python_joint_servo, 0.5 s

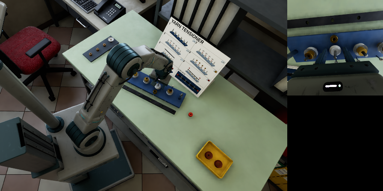R joints -19 34 -1 105 0 41 -19, 536 156 45, 0 0 -100, -60 80 0, 52. Torso joints 512. Base. Camera 145 -299 1040, 25 38 -89, 90 -42 7
arm.servo_j([-0.327, 0.588, -0.012, 1.835, 0.006, 0.721, -0.338])
arm.gripper.move(0.052)
torso.move(0.512)
base.move(0.000, 0.000, 0.000)

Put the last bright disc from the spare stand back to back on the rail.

arm.servo_j([-0.386, 0.509, -0.005, 1.790, -0.001, 0.844, -0.267])
